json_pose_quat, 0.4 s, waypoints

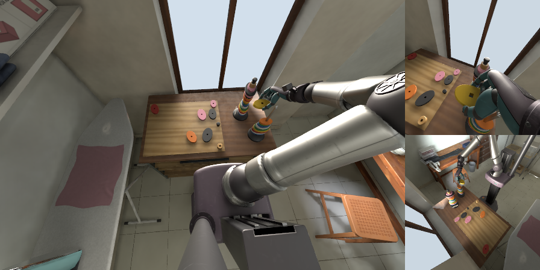R 457 -199 1162, -1 42 -91, 100 2 0, 34, tips 15 13 124, 15 79 125, 6 45 63, -10 43 56, -22 41 51. Base. Camera 5 148 1712, 46 -3 -89, -7 -100 0
{"arm": {"position": [0.457, -0.199, 1.162], "rotation": [0.153, -0.682, -0.699, -0.151], "gripper": 0.034, "thumb": [0.015, 0.013, 0.124], "index": [0.015, 0.079, 0.125], "middle": [0.006, 0.045, 0.063], "ring": [-0.010, 0.043, 0.056], "little": [-0.022, 0.041, 0.051]}, "base": [0.000, 0.000, 0.000]}

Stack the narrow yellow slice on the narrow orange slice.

{"arm": {"position": [0.453, -0.293, 1.163], "rotation": [0.152, -0.691, -0.689, -0.153], "gripper": 0.019, "thumb": [0.016, 0.031, 0.122], "index": [0.017, 0.060, 0.122], "ring": [-0.010, 0.043, 0.055], "little": [-0.021, 0.041, 0.051]}}
